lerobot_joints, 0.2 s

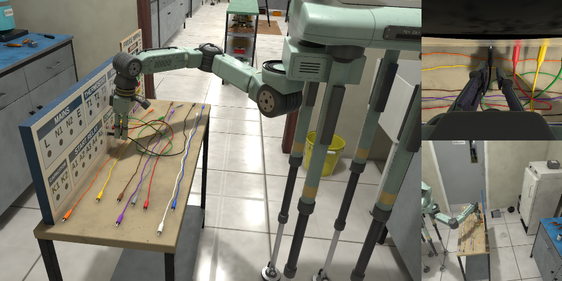R joints 51 96 -83 106 91 -90 55, 747 23 850, 15 0 -99, 0 -100 0, 18. Torso joints 595. Base. Camera 363 1019 1410, 6 -87 -49, -99 -10 4
{"j1.pos": 50.6, "j2.pos": 96.3, "j3.pos": -83.1, "j4.pos": 105.6, "j5.pos": 91.0, "j6.pos": -90.0, "j7.pos": 55.5, "grip.pos": 15, "t1.pos": 595.2, "forward.pos": 0.0, "left.pos": 0.0, "turn_left.pos": 0.0}

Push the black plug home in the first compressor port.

{"j1.pos": 51.4, "j2.pos": 96.1, "j3.pos": -82.9, "j4.pos": 106.2, "j5.pos": 91.3, "j6.pos": -90.4, "j7.pos": 55.2, "grip.pos": 15, "t1.pos": 595.3, "forward.pos": -0.1, "left.pos": 0.0, "turn_left.pos": 0.0}
